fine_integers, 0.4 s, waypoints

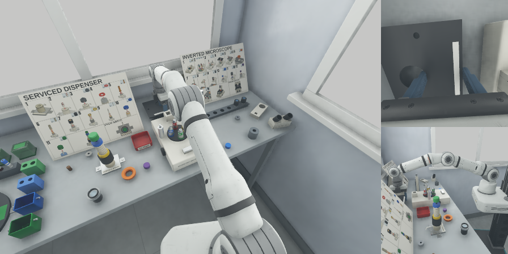R 772 208 891, -2 -1 -100, -94 -34 2, 68. Base. Camera 5 141 1525, 69 -8 -72, -11 -99 0
77160,20837,89113,25608,-17954,-155,6780,0,0,0

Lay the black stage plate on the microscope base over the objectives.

72996,19654,98837,25646,-17979,-104,5804,23,0,0
